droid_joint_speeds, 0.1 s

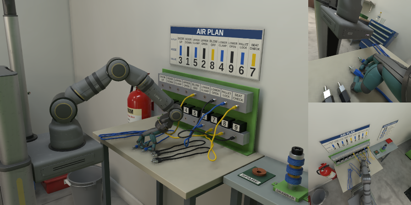R joints 24 49 -2 87 11 85 -140, 360 -134 851, -31 -14 -94, -43 90 1, 13, tips 14 22 90, 14 57 92, 6 36 62. Torso joints 554. Base. Camera -341 -1123 1426, 58 77 -28, 80 -60 0

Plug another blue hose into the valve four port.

[-0.01, 0.02, -0.01, 0.01, 0.01, -0.02, -0.01, 0.84, 0.000, 0.000, 0.000, 0.000, 0.000, 0.000, 0.000, 0.000, 0.000, 0.000, 0.000, 0.000, 0.00]
